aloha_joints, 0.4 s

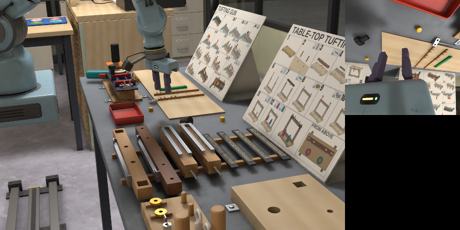R joints 19 38 9 124 -13 17 -34, 481 -75 843, 7 4 -100, -45 89 1, 35. Torso joints 523. Base. Camera 177 -1373 1218, 24 91 -33, 96 -27 -4
[0.324, 0.668, 0.154, 2.168, -0.228, 0.291, -0.597, 0.49, 0.523, 0.000, 0.000, 0.000]

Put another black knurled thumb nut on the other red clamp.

[0.598, 0.761, 0.369, 2.039, -0.526, 0.457, -1.154, 0.49, 0.523, 0.000, 0.000, 0.000]
